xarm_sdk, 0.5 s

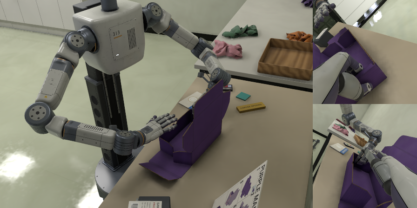R 456 -148 107, -7 51 -85, 5 86 51, 30, tips 56 104 75, 27 144 97, 4 153 102, -18 145 97, -39 121 88. L 455 122 44, -8 -7 -99, 6 100 -7, 3, tips 15 -34 124, 20 -53 126, 3 -51 124, -12 -50 121, -27 -48 109. Base. Camera 1185 -813 964, -60 56 -57, 71 70 -7
right.set_servo_cartesian([455.9, -147.7, 107.5, 149.1, -5.0, 179.9])
right.set_gripper_position(264)
right.move_thumb(55.6, 103.7, 74.8)
right.move_index(26.6, 143.6, 96.8)
right.move_middle(4.2, 153.4, 101.8)
right.move_ring(-17.6, 144.5, 97.1)
right.move_little(-39.3, 120.8, 88.0)
left.set_servo_cartesian([454.6, 121.8, 44.3, -175.9, -4.3, 176.2])
left.set_gripper_position(28)
left.move_thumb(15.1, -34.1, 123.9)
left.move_index(20.4, -53.3, 126.2)
left.move_middle(2.9, -51.2, 124.1)
left.move_ring(-11.6, -49.6, 120.6)
left.move_little(-26.8, -48.1, 108.9)
base.move(0.0, 0.0, 0.0)

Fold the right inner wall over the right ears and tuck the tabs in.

right.set_servo_cartesian([455.9, -147.8, 107.2, 149.1, -5.0, 179.9])
right.set_gripper_position(262)
right.move_thumb(55.0, 103.7, 74.3)
right.move_index(26.5, 143.2, 97.1)
right.move_middle(4.5, 153.8, 101.2)
right.move_little(-40.2, 122.9, 84.9)
left.set_servo_cartesian([452.5, 116.6, 44.3, -175.9, -4.3, 169.1])
left.set_gripper_position(0)
left.move_thumb(20.1, -66.1, 108.9)
left.move_index(19.3, -30.4, 115.4)
left.move_middle(4.4, -42.7, 119.4)
left.move_ring(-11.8, -48.5, 120.0)
left.move_little(-26.3, -47.9, 108.8)
base.move(0.0, -0.1, 0.0)
